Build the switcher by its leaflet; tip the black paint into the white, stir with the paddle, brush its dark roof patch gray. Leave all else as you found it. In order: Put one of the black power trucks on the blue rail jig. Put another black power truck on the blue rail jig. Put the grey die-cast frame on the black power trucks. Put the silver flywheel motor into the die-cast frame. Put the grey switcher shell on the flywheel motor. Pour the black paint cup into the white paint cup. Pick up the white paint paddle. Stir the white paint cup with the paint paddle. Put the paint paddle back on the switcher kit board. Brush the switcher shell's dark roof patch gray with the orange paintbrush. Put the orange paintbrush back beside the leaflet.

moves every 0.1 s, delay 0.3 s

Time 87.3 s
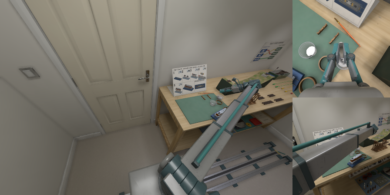C545 R693661437440567544559500581008e707624397

R501500518
R485500506
R478500491500500499500
R487500480
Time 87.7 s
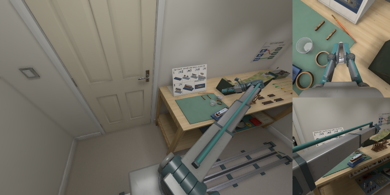C545 R698661440439567543558500581008e713624400

R501500480
R514500494
R519500511
R510500522
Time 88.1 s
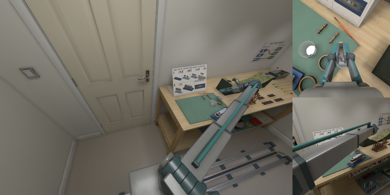C545 R693661436440567543558500581008e708623396

R497500522
R487500506
R484500488
R494500477
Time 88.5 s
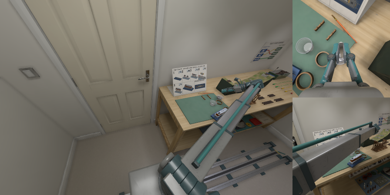C545 R697661441440567543558500581008e712623401

R505500477
R513500494
R513500512
R503500524
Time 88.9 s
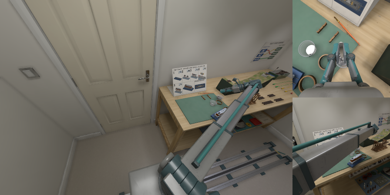C545 R694661436440567544558500581008e709623396

R492500524
R486500507
R488500488
R501500476
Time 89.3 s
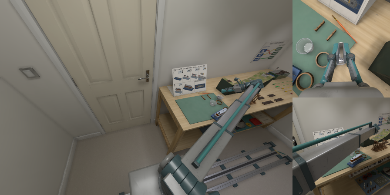C545 R696661441440567543558500581008e711623401

R512500476
R516500493
R510500511
R496500523
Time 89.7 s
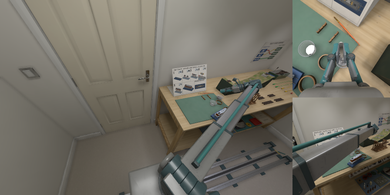C545 R695661436440567544558500581008e709623396

R484500523
R483500507
R489499491
R496500485
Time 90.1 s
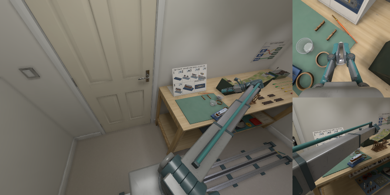C545 R696662441440567543558500581008e710623401

hold
hold
hold
hold
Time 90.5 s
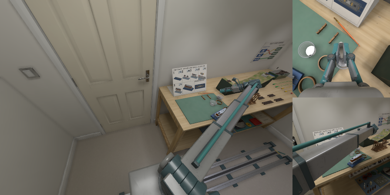C545 R693661438440567543558500581008e707623398

hold
R511500493
R520500489
R520499496
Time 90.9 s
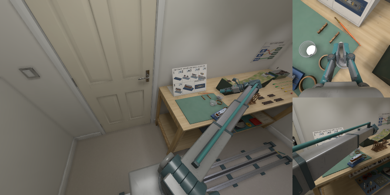C545 R693661438440567543558500581008e707624398

R510500510
R491500520
R478500520
R479500505
